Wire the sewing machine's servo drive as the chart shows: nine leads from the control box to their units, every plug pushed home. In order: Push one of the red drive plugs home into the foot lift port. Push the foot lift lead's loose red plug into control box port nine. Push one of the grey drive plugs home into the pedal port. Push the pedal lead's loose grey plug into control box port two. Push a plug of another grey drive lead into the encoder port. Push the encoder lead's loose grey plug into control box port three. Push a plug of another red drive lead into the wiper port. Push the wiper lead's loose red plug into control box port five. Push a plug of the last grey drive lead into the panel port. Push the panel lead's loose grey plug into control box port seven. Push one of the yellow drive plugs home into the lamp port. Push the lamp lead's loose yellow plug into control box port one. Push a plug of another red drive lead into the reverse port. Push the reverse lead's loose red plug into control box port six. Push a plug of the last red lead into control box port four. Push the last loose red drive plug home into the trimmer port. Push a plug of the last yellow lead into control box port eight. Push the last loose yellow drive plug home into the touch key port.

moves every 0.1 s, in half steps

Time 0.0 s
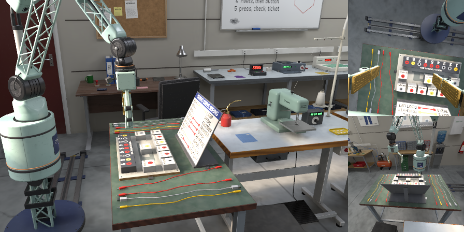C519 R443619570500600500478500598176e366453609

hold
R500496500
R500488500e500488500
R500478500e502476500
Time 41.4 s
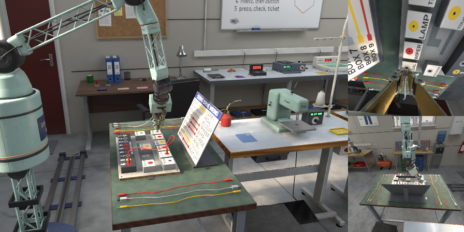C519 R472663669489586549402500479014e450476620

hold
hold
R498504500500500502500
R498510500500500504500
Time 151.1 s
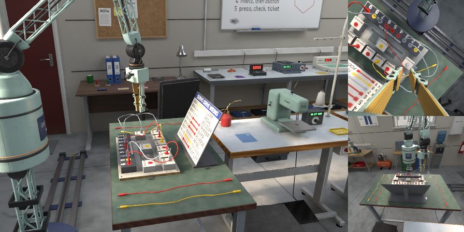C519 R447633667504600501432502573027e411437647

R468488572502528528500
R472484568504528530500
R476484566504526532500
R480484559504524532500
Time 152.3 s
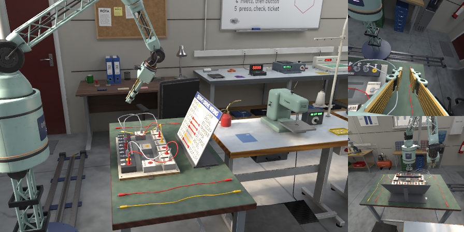C519 R426628698444582510493483598027e422456657

R458536505492524531500
R462556502490524531500
R468576502490524529500
R480594501489522525500
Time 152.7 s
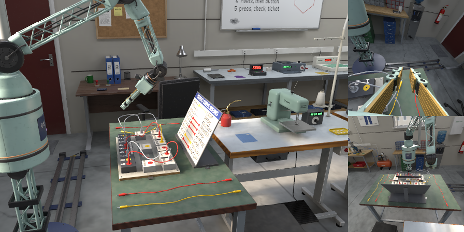C519 R419639699431571514510491599027e432473660

R490606501491518521500
R498612500493514516500
R504612500497512510500
R502598500498508504500
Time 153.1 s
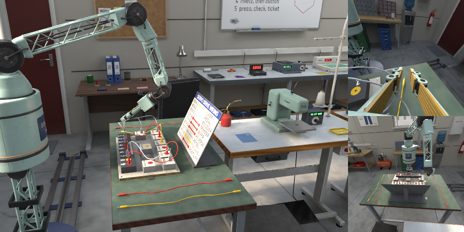C519 R418662700423562517521499598027e443501662

R500578498498506500500
R496554500
R496532498
R498516500
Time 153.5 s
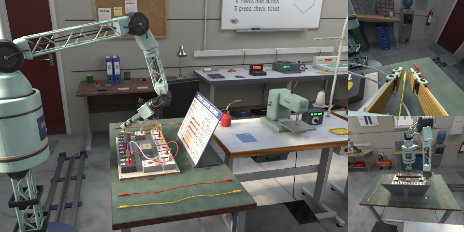C519 R417675699423561518523500597027e446513663

hold
hold
hold
hold
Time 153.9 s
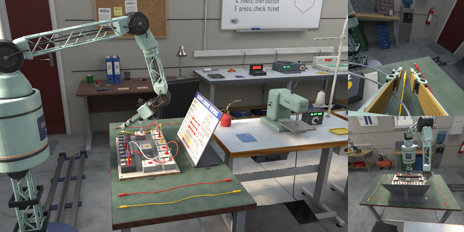C519 R417675700423562518523500597027e446513663

R500510500500502500493
R500520500
R500528500
R502528500
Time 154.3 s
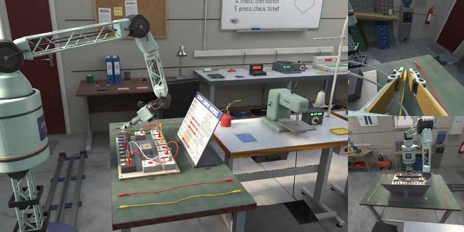C519 R417680700423561519524500597020e446516663

R502520500
R500512500
hold
hold
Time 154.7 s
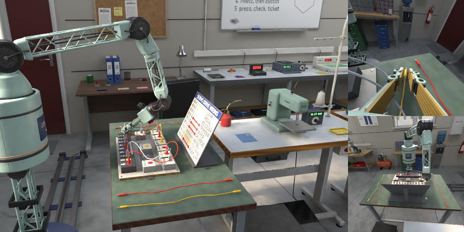C519 R417682699423561519524500597020e447519663

R500502500500500498490
R500502500500500500490
R500502500500500500490
R500502500500500500483
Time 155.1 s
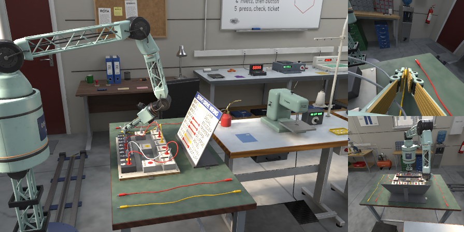C519 R417682700424562519524500597010e447519663

hold
hold
hold
hold
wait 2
